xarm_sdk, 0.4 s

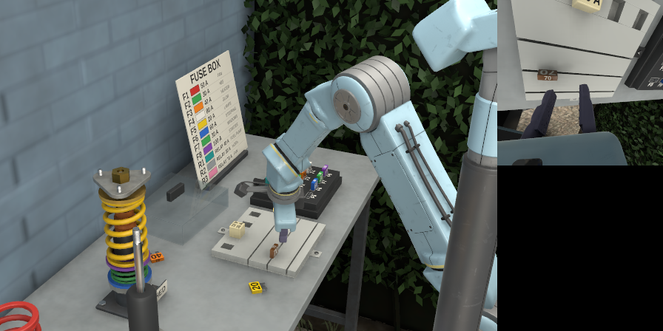R 559 105 80, 27 -11 -96, 89 -36 29, 38. Base. Camera -517 670 819, 82 -37 -44, -40 -91 1
arm.set_servo_cartesian([559.2, 105.5, 79.8, 163.2, 0.3, 67.8])
arm.set_gripper_position(445)
base.move(0.0, 0.0, 0.0)

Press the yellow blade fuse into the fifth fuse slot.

arm.set_servo_cartesian([501.1, 180.4, 68.8, 173.2, 21.4, 75.9])
base.move(-0.1, 0.0, 0.0)
